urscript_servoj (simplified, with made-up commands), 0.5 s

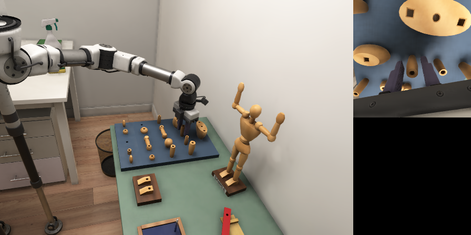R joints -54 77 92 83 102 87 119, 805 116 813, 0 0 -100, 52 -85 0, 34. Torso joints 666. Base. Camera 600 -674 1457, 17 80 -58, 99 -13 11
servoj([-0.9420, 1.3496, 1.6040, 1.4471, 1.7878, 1.5102, 2.0766])
rq_move(177)
set_torso([0.666])
set_base([0.000, 0.000, 0.0000])

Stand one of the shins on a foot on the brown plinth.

servoj([-0.9422, 1.3331, 1.5933, 1.4469, 1.8075, 1.5170, 2.0782])
rq_move(255)
